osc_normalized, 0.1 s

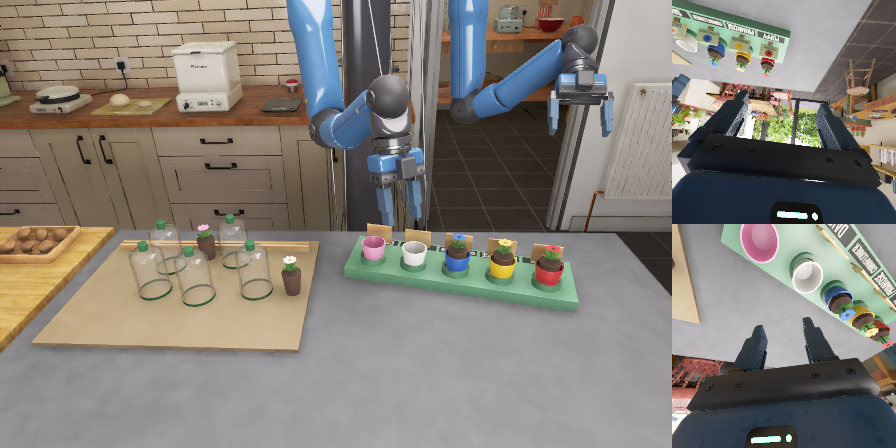R 526 -153 1063, 26 4 -97, -18 98 0, 51. L 462 283 1162, 64 -37 -67, 50 87 0, 94. Base. Camera 1232 -470 1487, -84 22 -50, 27 96 -4

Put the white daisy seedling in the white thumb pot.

[-0.022, -0.132, -0.034, 0.001, 0.009, 0.072, -0.09, 0.000, 0.000, 0.000, 0.000, 0.000, 0.000, -1.00, 0.000, 0.000, 0.000]
